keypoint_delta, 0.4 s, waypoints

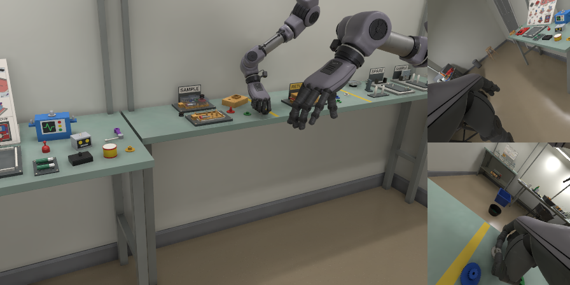R 223 585 1594, 0 100 0, 44 0 -90, 0, tips 16 35 108, 22 56 110, 5 44 69, -11 40 61, -27 38 55. L 241 314 845, 0 100 0, 90 0 44, 96, tips 15 12 123, 26 -105 124, 5 -106 125, -16 -106 122, -40 -102 103. Base. Camera 587, 1 41 91, 100 -3 0

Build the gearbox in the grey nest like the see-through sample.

R486483496501501503499500493t501504499i500496498m500500495r500501497l500501497 B500500500
